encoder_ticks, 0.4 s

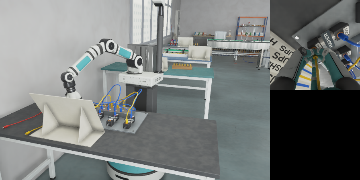R joints 15 57 65 12 65 -124, 703 -117 896, -7 22 -97, -23 95 23, 9, tips 0 -11 146, 10 -3 146, 8 9 147, -9 11 146, -12 -4 147. Torso joints 704. Base. Camera 1841 891 1499, -86 -43 -29, -45 89 1
2215,2702,2789,2189,2786,634,9,0,-11,146,10,-3,146,8,9,147,-9,11,146,-12,-4,147,704,0,0,2048

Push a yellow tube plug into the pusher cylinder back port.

2215,2713,2785,2190,2778,633,19,0,12,129,-21,7,119,-13,-19,119,12,-15,121,21,7,119,704,0,0,2048
